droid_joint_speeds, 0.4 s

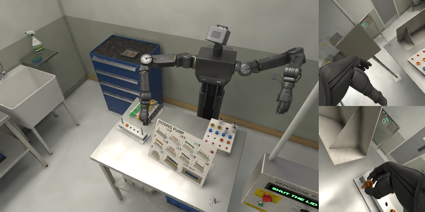R joints 100 75 -122 100 71 -34 29, 524 -390 1013, -2 1 -100, 99 13 -2, 15, tips 12 25 104, 20 53 105, 5 53 105, -8 34 48, -18 34 44. L joints 37 117 -17 118 108 -64 19, 391 412 1303, 0 0 -100, -100 0 0, 81, tips 13 10 103, 18 -89 104, 3 -90 105, -11 -90 102, -24 -88 86. Torso joints 837. Base. Camera 1384 92 2197, -64 -27 -72, -34 94 -5

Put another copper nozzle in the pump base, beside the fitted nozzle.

[-0.26, -0.15, 0.20, -0.91, 1.23, 0.04, -1.42, 0.99, 0.000, 0.000, 0.000, 0.000, 0.000, 0.000, 0.000, 0.000, 0.000, 0.000, 0.000, 0.000, 0.000, 0.000, 0.000, 0.01, 0.00, -0.01, 0.00, 0.00, 0.01, 0.00, 0.00, 0.000, 0.000, 0.000, 0.000, 0.000, 0.000, 0.000, 0.000, 0.000, 0.000, 0.000, 0.000, 0.000, 0.000, 0.000, 0.002, 0.000, 0.000, 0.000]
